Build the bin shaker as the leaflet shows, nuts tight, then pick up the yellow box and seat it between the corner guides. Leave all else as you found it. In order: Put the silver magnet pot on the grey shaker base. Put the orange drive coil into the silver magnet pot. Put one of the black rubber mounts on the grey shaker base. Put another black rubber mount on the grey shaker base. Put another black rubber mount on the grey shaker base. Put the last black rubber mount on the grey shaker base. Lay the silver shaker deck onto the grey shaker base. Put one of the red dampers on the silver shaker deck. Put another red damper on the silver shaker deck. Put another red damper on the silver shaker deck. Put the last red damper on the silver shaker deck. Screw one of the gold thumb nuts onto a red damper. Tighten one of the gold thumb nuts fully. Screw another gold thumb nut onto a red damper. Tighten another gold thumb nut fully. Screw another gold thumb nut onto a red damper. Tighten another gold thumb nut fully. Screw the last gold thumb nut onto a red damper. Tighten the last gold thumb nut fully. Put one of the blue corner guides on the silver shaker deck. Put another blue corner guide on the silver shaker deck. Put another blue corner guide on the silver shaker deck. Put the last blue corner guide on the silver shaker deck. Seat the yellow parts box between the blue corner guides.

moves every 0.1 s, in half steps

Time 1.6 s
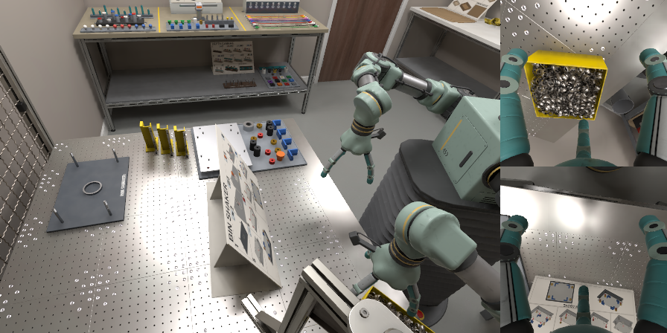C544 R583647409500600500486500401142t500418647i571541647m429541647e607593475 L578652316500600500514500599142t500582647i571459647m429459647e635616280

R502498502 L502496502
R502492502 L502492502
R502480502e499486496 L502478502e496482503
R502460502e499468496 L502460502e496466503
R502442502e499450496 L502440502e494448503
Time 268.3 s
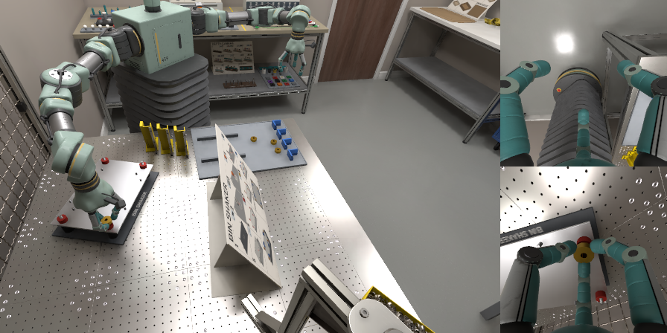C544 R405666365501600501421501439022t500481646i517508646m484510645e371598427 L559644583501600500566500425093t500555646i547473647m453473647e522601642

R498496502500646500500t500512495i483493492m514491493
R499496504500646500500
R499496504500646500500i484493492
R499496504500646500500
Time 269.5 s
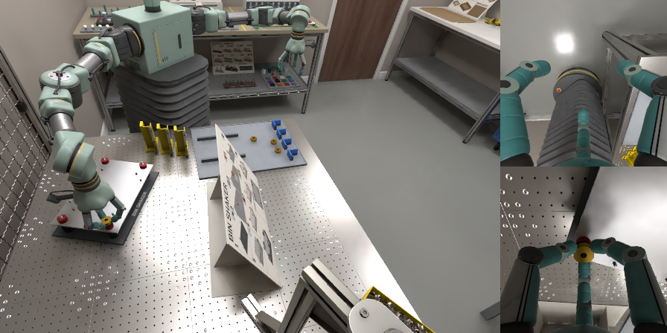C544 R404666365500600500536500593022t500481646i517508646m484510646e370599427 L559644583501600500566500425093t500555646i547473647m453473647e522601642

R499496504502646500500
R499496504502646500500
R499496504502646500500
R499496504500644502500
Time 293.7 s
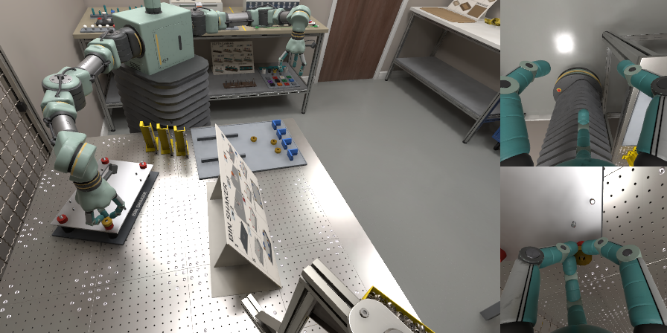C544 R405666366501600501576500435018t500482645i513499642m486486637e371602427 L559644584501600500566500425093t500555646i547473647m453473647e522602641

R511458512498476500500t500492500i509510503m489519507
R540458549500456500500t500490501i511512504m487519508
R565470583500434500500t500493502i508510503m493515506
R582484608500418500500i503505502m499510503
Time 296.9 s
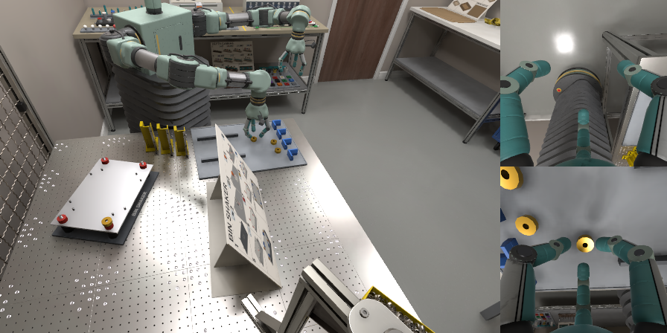C544 R513675488500600500405500532037t500473647i523513647m477513646e448600464 L559644584501600500566500425093t500555646i547473647m453473647e522602642

hold
hold
hold
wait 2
R495498497
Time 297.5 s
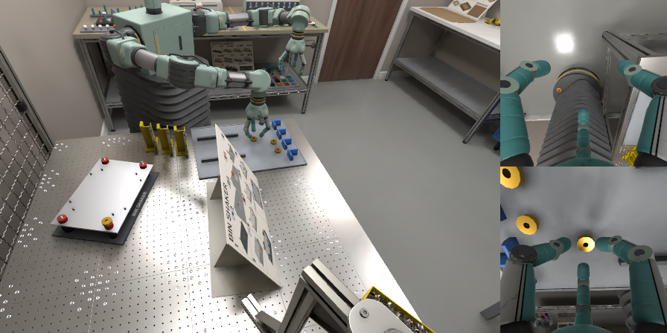C544 R513675488500600500405500532037t500473647i523513647m477513646e448600464 L559644584501600500566500425093t500555646i547473647m453473647e522602642

hold
hold
hold
R492516502
R491532504
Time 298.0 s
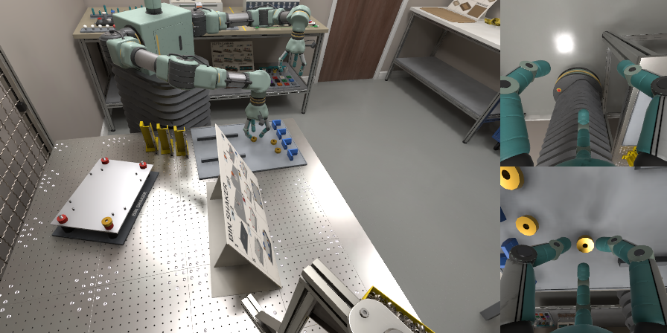C544 R513676488500600500405500532037t500473647i523513647m477513646e448600464 L559644584501600500566500425093t500555646i547473647m453473647e522602642

R491540504
R494534503
R496520501
hold
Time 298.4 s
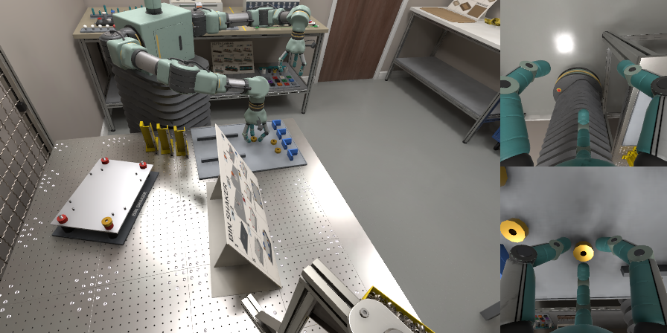C544 R512682489500600500405500532037t500473647i523513647m477513646e448604464 L559644584501600500566500425093t500555646i547473647m453473647e522602642

hold
Rt500505500i496498500m503499500
Rt500512500i490495500m510495500
Rt500504499i495497498m505498499
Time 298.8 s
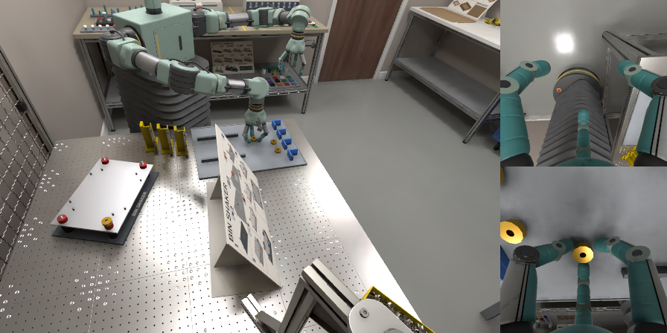C544 R512682489500600500405500532029t500478647i520511647m480512647e448604464 L559644584501600500566500425093t500555646i547473647m453473647e522602642

Rt500502500i497499500m501499500
Rt500504498i496498498m504498498
Rt500510497i489494496m510494496
Rt500514494i484490491m516491492
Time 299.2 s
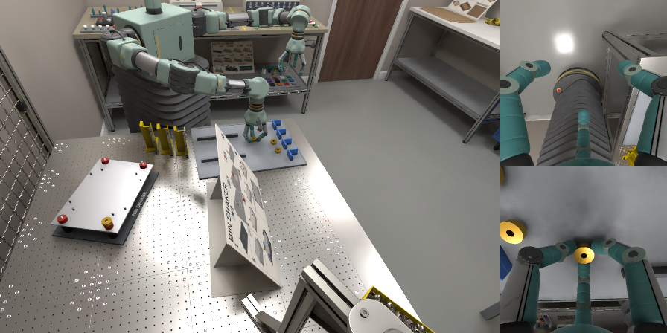C544 R512683489500600500405500532024t500481646i517510647m482511646e448604464 L559644584501600500566500425093t500555646i547473647m453473647e522602642

Rt500513494i483490491m517490491
hold
hold
R496472501
R496444499
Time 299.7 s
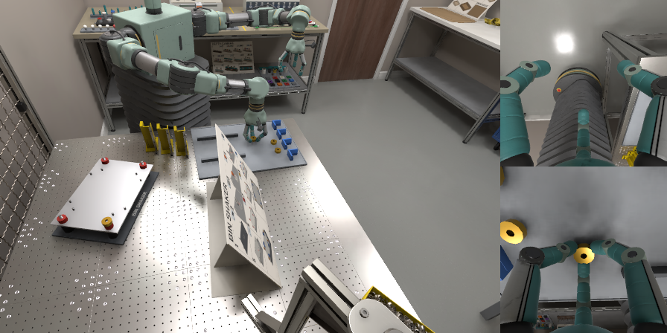C544 R512682489500600500405500532021t500482646i516509646m483510646e448604464 L559644584501600500566500425093t500555646i547473647m453473647e522602642

R495404497500498500500
R490380492500496500500
R477368476500490500500
R461372457500484500500
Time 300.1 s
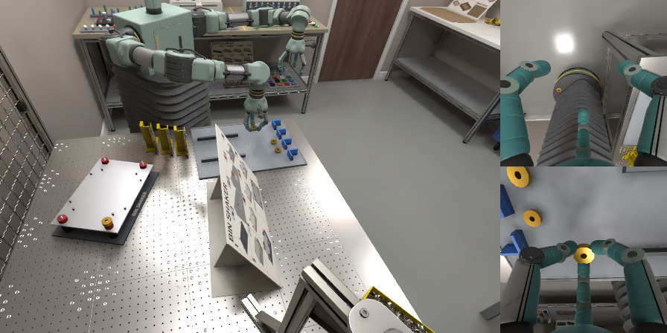C544 R511665487501600500405501530021t500482646i516509646m483510646e446592462 L559644584501600500566500425093t500555646i547473647m453473647e522602642

R443388436500478500500
R429404420500472502500
R419422406500468502500
R411436399500466502500
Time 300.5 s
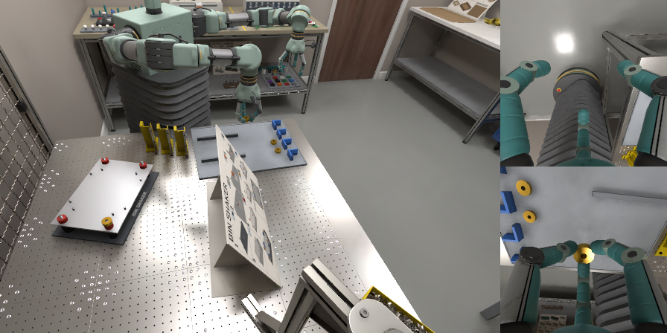C544 R503649477501600500402501518021t500482646i516509646m483510646e434580453 L559644584501600500566500425093t500555646i547473647m453473647e522602642

R408450395500466500500
R406460394500466500500
R406468392500466500500
R405474390500464502500
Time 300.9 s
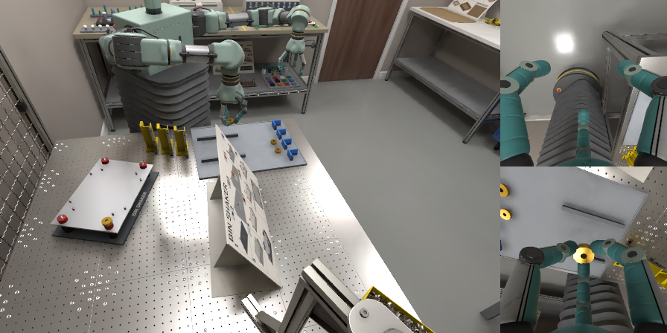C544 R488641460501600500400501499021t500482646i516509646m483510646e417575442 L559644584501600500566500425093t500555646i547473647m453473647e522602642

R403480388500464502500
R403484388500464500500
R403490388500464500500
R403494390500464500500e410498468
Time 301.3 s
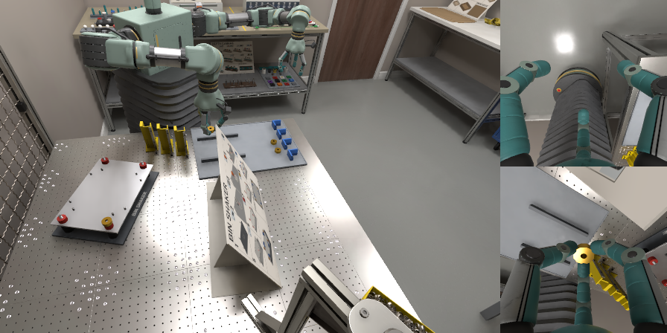C544 R472638442500600500402501478021t500482646i516509646m483510646e399574435 L559644584501600500566500425093t500555646i547473647m453473647e522602642

R405498390500464500500
R405500388498464500500
R403506388498464500500
R403506388500464500500
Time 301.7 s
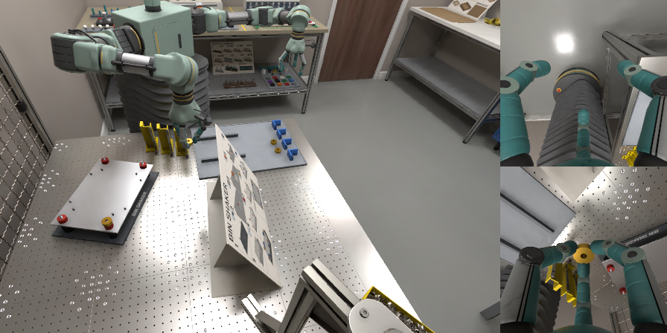C544 R454639421500600500410500456021t500482646i516509646m483510646e384575431 L559644583501600500566500425093t500555646i547473647m453473647e522601642

R405508390500464500500
R405512390500464500500
R405516390498464500500
R405518390498464500500
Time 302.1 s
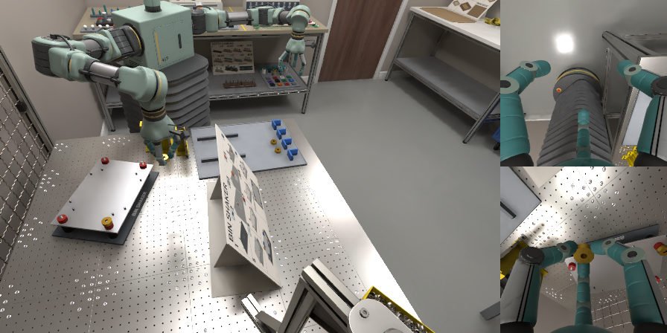C544 R440640405501600501419501441021t500482646i516509646m483510646e372578430 L559644583501600500566500425093t500555646i547473647m453473647e522601642

R406522392498464500500
R406526394498464500500e480534492
R406532394498464500500
R408538395498464500500
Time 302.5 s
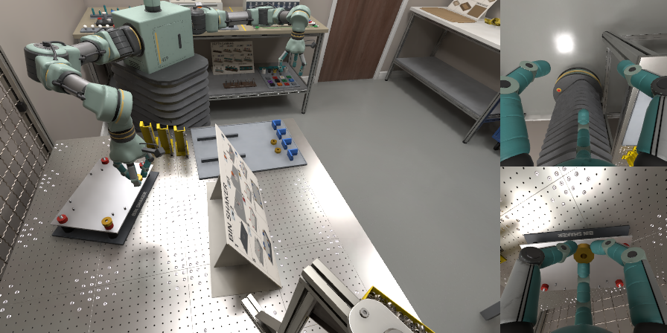C544 R425645387500600501433501426021t500482646i516509646m483510646e367583429 L559644583501600500566500425093t500555646i547473647m453473647e522602642

R411546399500466500500
R419554408498468500500
R437556429498474500500
R459550455498482500500
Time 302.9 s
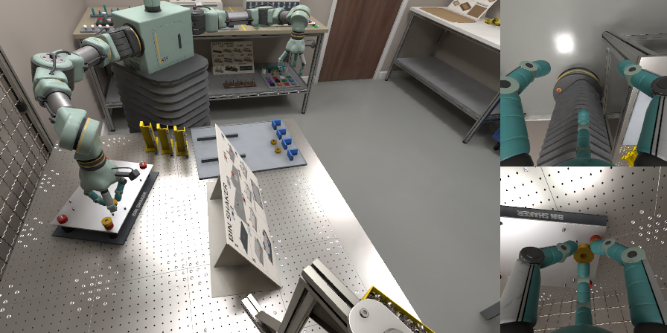C544 R409654369500600501450501413021t500482646i516509646m483510646e369589428 L559644583501600500566500425093t500555646i547473647m453473647e522602642

R478532480
hold
R496502501
hold
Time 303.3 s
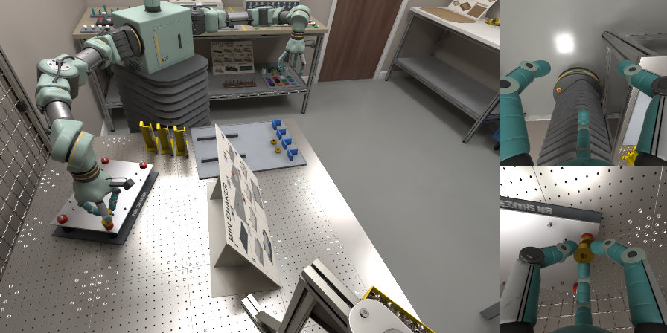C544 R406659366500600501454501411021t500482646i516509646m483510646e371592427 L559644583501600500566500425093t500555646i547473647m453473647e522601642

hold
hold
Ri484491491m517492491
hold
R501496506
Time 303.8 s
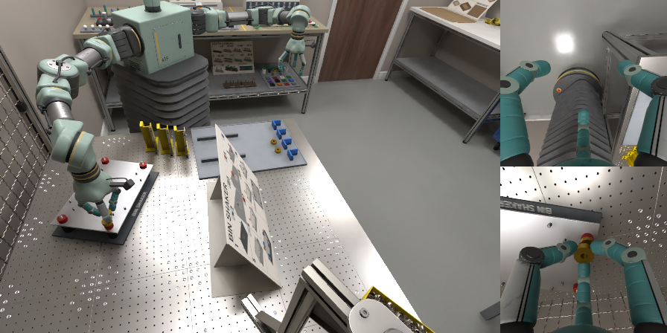C544 R406659366500600500453501411021t500482646i516509646m483510646e371592427 L559644583501600500566500425093t500555646i547473647m453473647e522601642

hold
hold
hold
hold
B500500495
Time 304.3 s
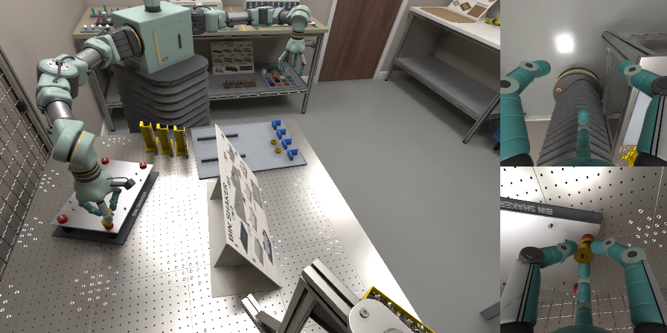C544 R406659367500600500454500411021t500482646i516509646m483510646e371592427 L559644583501600500566500425093t500555646i547473647m453473647e522601642

B501501481
B501501463
B502501449
B502501447
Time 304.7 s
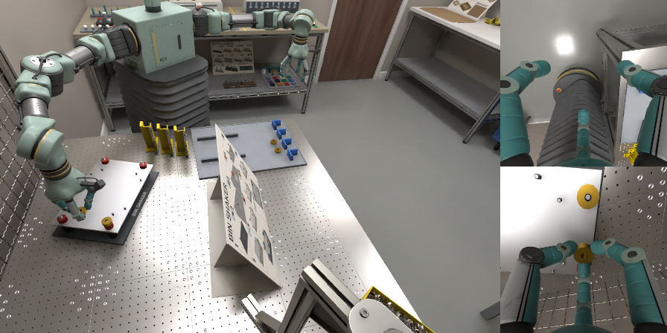C544 R384659367500600500444500417021t500482646i516509646m483510646e359592430 L560644565501600500557500418093t500555646i547473647m453473647e529602630

B502501455
Ri483492491m516490491 B501501473
hold
hold
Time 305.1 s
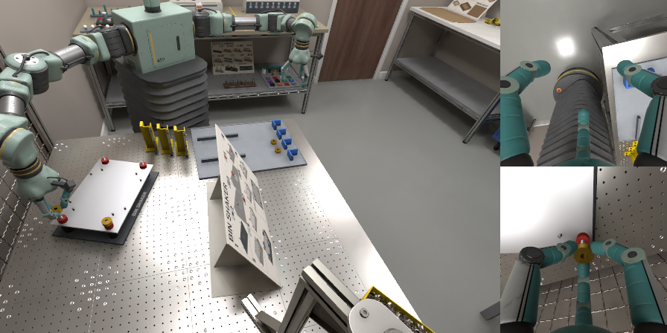C544 R371659368501600500438501421021t500482646i516510646m483510646e347592435 L560644554501600500551500414093t500555646i547473647m453473647e535601618

hold
hold
hold
R492510502
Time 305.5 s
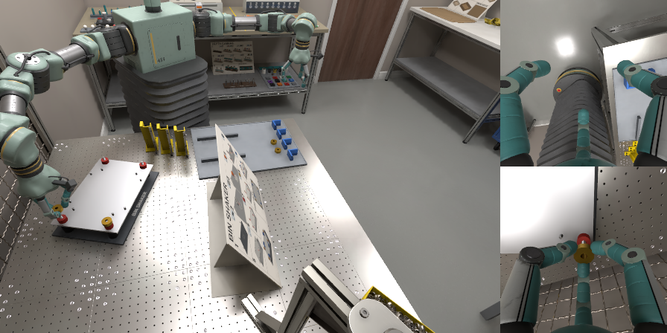C544 R372659368500600500438501421021t500482646i516510646m483510646e347592434 L560644554501600500551500414093t500555646i547473647m453473647e535601618

R489520504502500502500
R487524505
R493520503
R496516503i484490491m517492491
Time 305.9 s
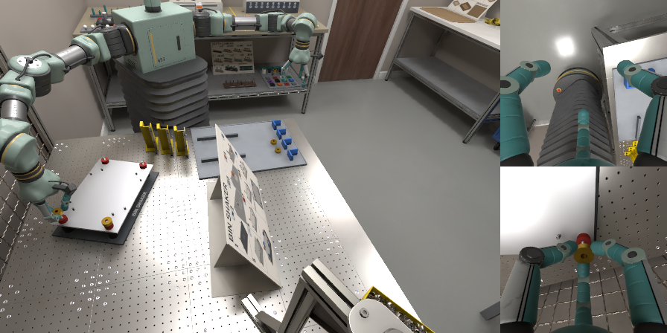C544 R370663368500600502438501421021t500482646i516510646m483510646e348594434 L560644554501600500551500414093t500555646i547473647m453473647e535602618

R498512502
R499510504
R499510504
R499510504
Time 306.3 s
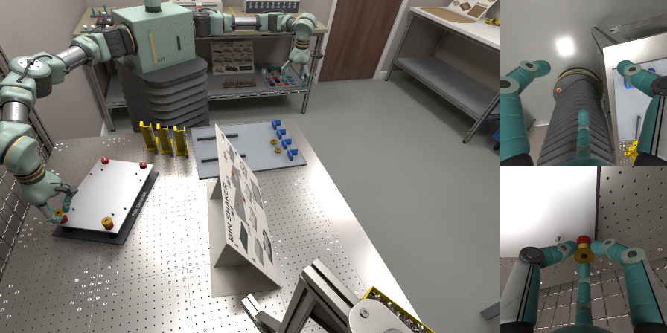C544 R370665369500600502438501421021t500482646i516509646m483511646e348595434 L560644555501600500551500414093t500555646i547473647m453473647e535601618

R498508502
hold
hold
R498500502500544500500
R498500502500586500500
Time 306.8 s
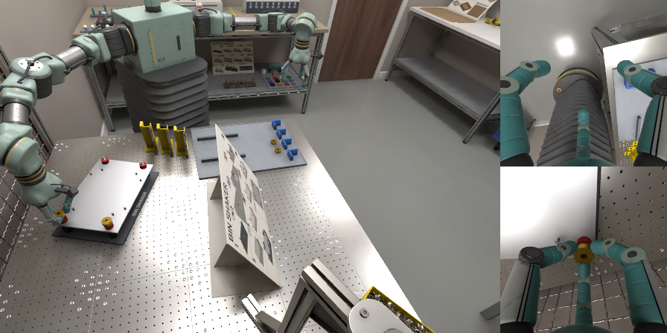C544 R370666369500600502435501424021t500482646i516509646m483511646e348596434 L560644554501600500551500414093t500555646i547473647m453473647e535602618

R498500500500622498500
R498500502500632500500i483492492m515490492
R498500502500636500500
R498500502500638500500
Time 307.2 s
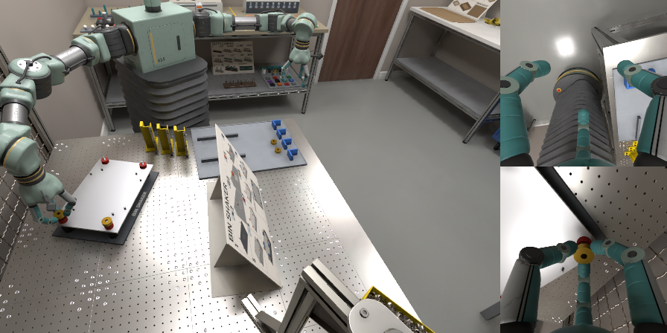C544 R370666369501600501403501475021t500482646i516509646m483510646e347596434 L560644554501600500551500414093t500555646i547473647m453473647e535602618

R498500502500638500500
R500500502500638500500
R500500502500638500500
R501500504500638498500
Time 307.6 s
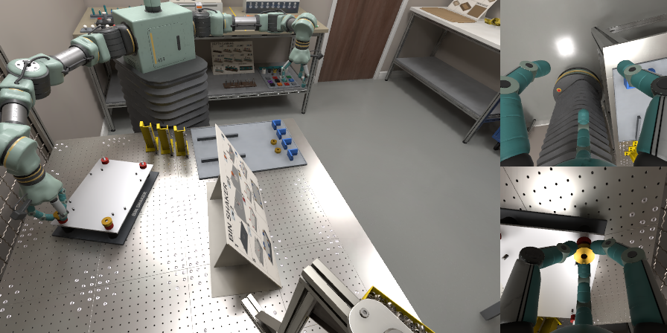C544 R370666368501600500419501559021t500482646i516510646m483510646e346597434 L560644554501600500551500414093t500555646i547473647m453473647e535602618

R501500504500636498500
R501500504500636498500
R501500504502636500500
R501500504502638500500
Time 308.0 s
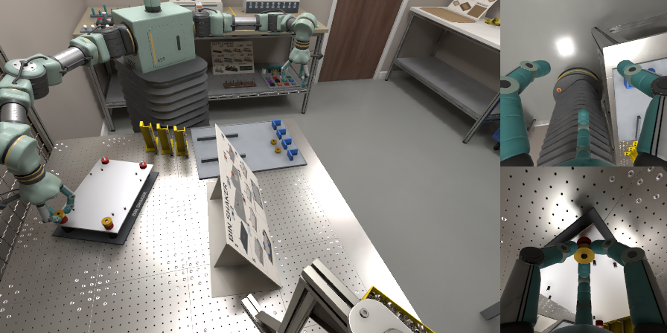C544 R370666368502600498474502596021t500482646i516510646m484511646e344597435 L560644554501600500551500414093t500555646i547473647m453473647e535602618

R501500504502638500500e510500498
R503500504500638498500
R503500504500638498500
R503500504500638498500
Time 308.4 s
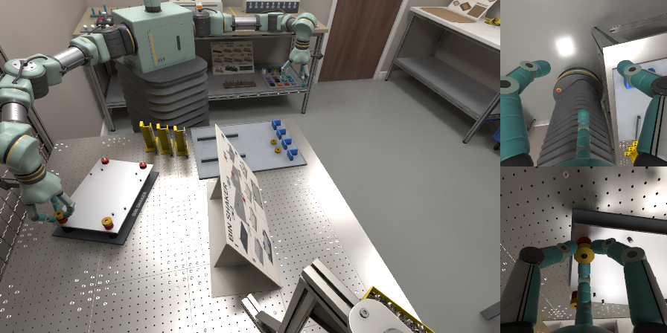C544 R370666369501600498558501582021t500482646i517509646m484510646e343597435 L560644554501600500551500414093t500555646i547473647m453473647e535602618

R502500502502636500500
R502500502502636500500
R502500502500636500500t500512495i482493491
R502500502500638500500
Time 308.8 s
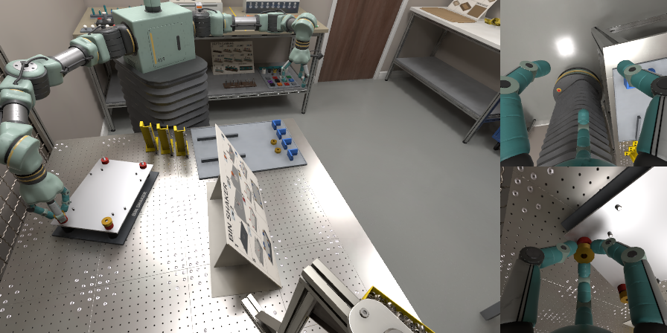C544 R370666369499600499596501527021t500482646i517509646m484510646e344598435 L560644554501600500551500414093t500555646i547473647m453473647e535602618

R502500502500638498500
R502500502500638498500
R502500502500638498500
R502500500500638500500
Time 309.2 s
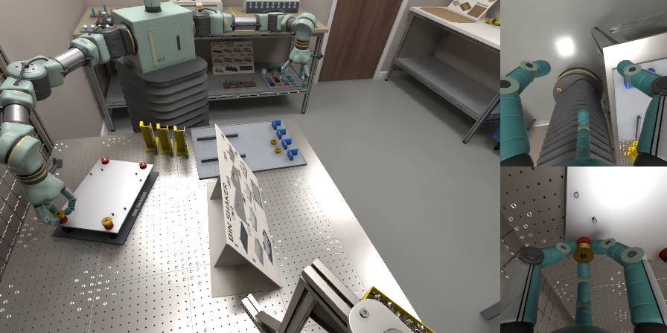C544 R370666369499600499582500443021t500481646i516509646m484510646e345599435 L560644554501600500551500414093t500555646i547473647m453473647e535602618

R502500500500636500500e520500496
R500500500500630500500t500510496i487495494m511493495
R500500500500596500500t500504498i496498498m504498498
R500500500500556498500t500499500i501500500m500501500
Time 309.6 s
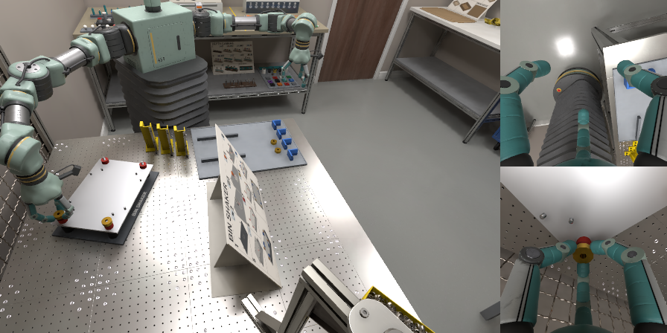C544 R370666369499600500530501405022t500481647i516509646m483509646e346598434 L560644555501600500551500414093t500555646i547473647m453473647e535601618

R500500502500524500500t500498500i502501500m499501500
Rt500498500i503502500m498502500
Rt500497500i504503500m497502500
Rt500496499i504503500m496503500
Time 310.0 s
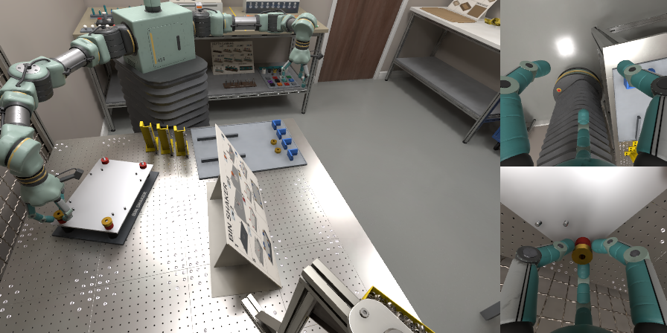C544 R370666368499600501514501401028t500478647i519510646m481511646e346599434 L560644554501600500551500414093t500555646i547473647m453473647e535601618

Rm498501500
Rt500498500m499501500
hold
R498498502
R496498503
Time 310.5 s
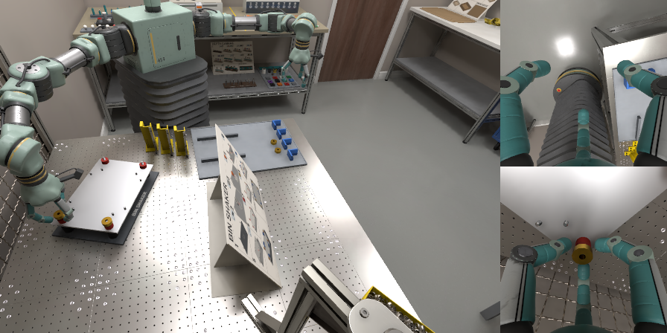C544 R370666368499600501514501401035t500474647i522512646m478513646e346599434 L560644554501600500551500414093t500555646i547473647m453473647e535601618

hold
R496496503
hold
hold
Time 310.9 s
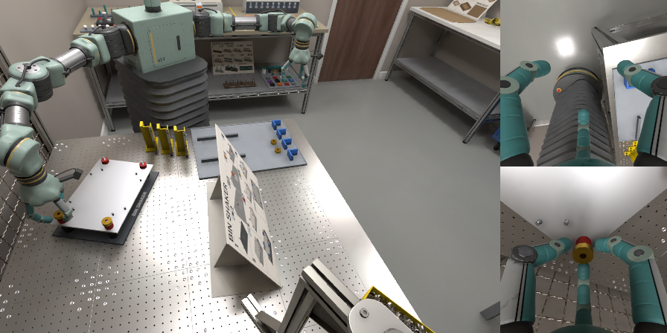C544 R370666368499600501514501401035t500474647i522512646m478513646e346599434 L560644554501600500551500414093t500555646i547473647m453473647e535601618

hold
R501496504500454500500
R501494504500406500500
R499492504500370500500
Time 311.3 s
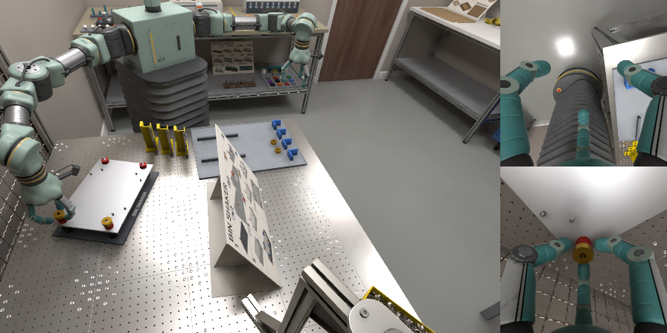C544 R370666368498600500543501410035t500474647i522513646m478513646e346598434 L560644554501600500551500414093t500555646i547473647m453473647e535601618

R498492502500358500500
R498494502498356500500
R500496502498354500500
R498496502498354500500
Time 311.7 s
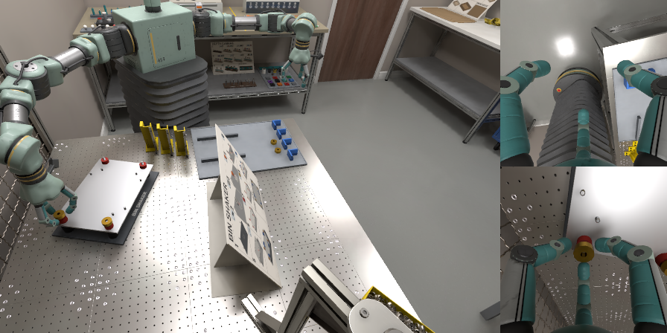C544 R370666368499600498595501470035t500474647i522513646m478513646e344598435 L560644554501600500551500414093t500555646i547473647m453473647e535601618

R499496504500354500500
R499496504500354500500
R499498504500354500500
R498498502500354500500
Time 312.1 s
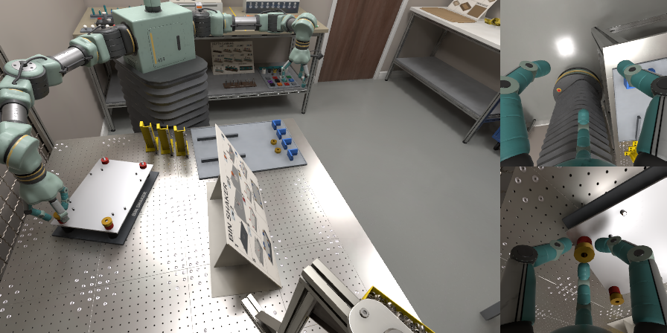C544 R370666369500600498586501551035t500474647i522513646m478513646e344597435 L560644554501600500551500414093t500555646i547473647m453473647e535601618

R498496502498354500500
R500496502498354500500
R500496502498354500500
R498496502498356500500
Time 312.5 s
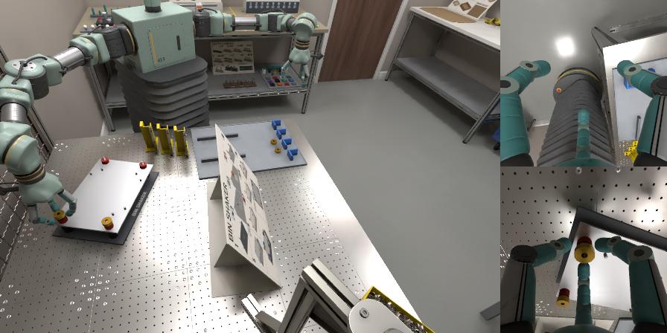C544 R370666368501600499520501598035t500474647i522513646m478513646e343597435 L560644554501600500551500414093t500555646i547473647m453473647e535601618

R498496502498356500500
R498496502498354500500
R499498504500354502500
R501496504500354502500
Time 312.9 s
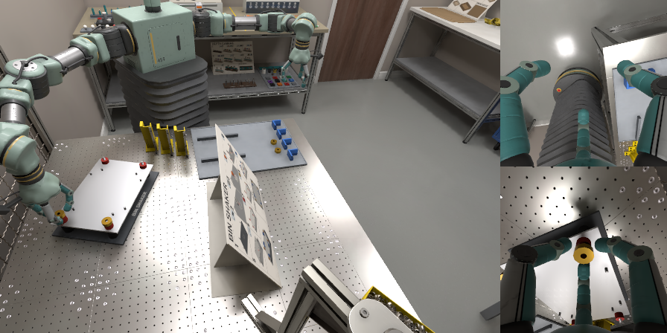C544 R369666368502600500441501581035t500474647i522513646m478513646e344597435 L560644554501600500551500414093t500555646i547473647m453473647e535601618

R501496504500354500500
R500496502500354500500
R498498502498354500500
R498498502498354500500
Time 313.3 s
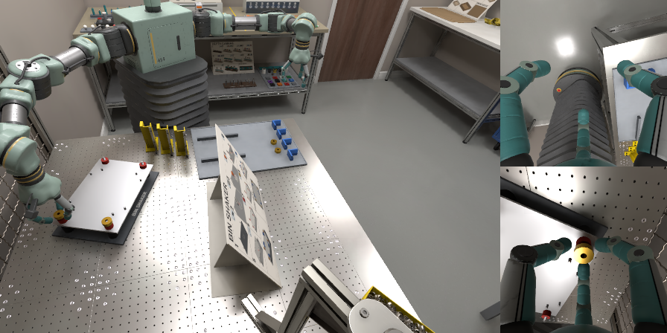C544 R370666368501600501401501510035t500474647i522513646m478513646e346597434 L560644554501600500551500414093t500555646i547473647m453473647e535601618

R499498504498354500500e515492495
R499496504500354500500
R501496504500354500500t500504500i497499500m503498500
R500496502500354500500t500508500i494497500m506496500
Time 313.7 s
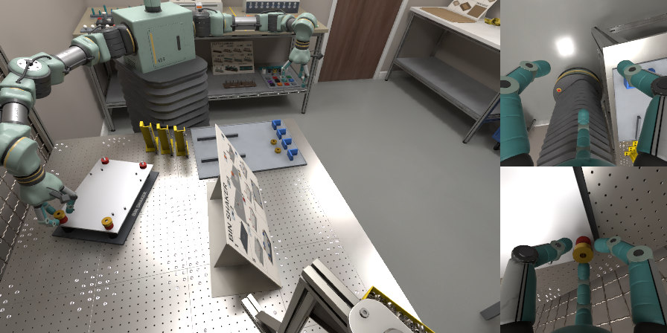C544 R370666368500600501426501433032t500476647i521512646m480512646e347595434 L560644554501600500551500414093t500555646i547473647m453473647e535602618

R498496502500362500500t500504499i496497499m504497499
R498496502500404500500t500503500i499499500m501499500
R496496503500458500500t500501500i497498501m500501500
R498498502500530500500t500501500
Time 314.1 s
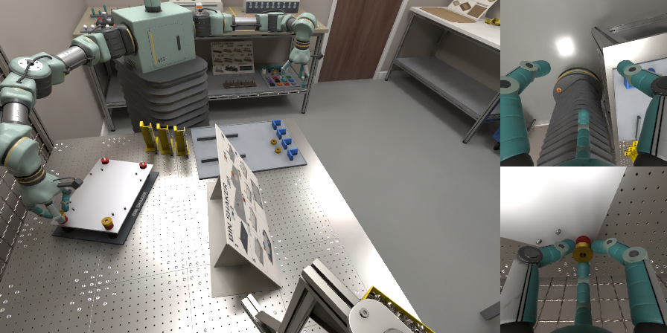C544 R370666368500600501467501406026t500479647i518510646m481510646e348595434 L560644554501600500551500414093t500555646i547473647m453473647e535601618

R498498502500588500500t500500499i496498500
R499498504500626500500t500506498i495498497m505497498
R497498505500640500500t500510496i490495494m510494495
R497498505500644500500t500514494i485493491m516489491
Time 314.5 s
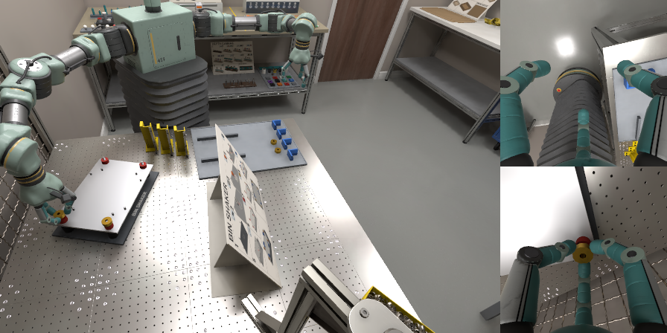C544 R370666368500600501421501439023t500480646i516508646m483511646e347596434 L560644554501600500551500414093t500555646i547473647m453473647e535601618

R498496502500646500500i484492491
R499496504500646500500i484493492m514490493
R499496504500646500500
R499496504500644498500
